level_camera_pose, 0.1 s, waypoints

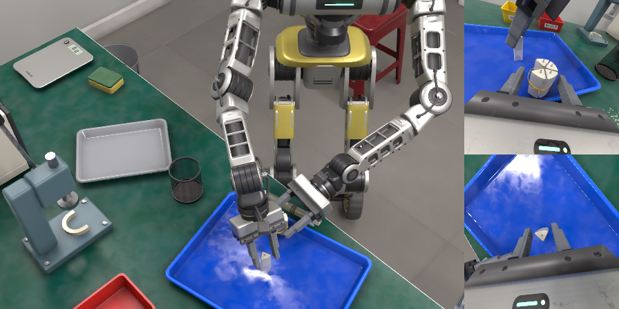R 48 1120 677, 20 91 -37, -88 0 -47, 40. L 86 1140 786, -79 34 -52, -55 0 84, 66. Camera 1936, -2 75 66, 100 3 0
R512780419520591463412500453040 L521785447421534448445500584066

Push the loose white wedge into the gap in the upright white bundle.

R512780419519591463411500454040 L521785446421534448445501584066
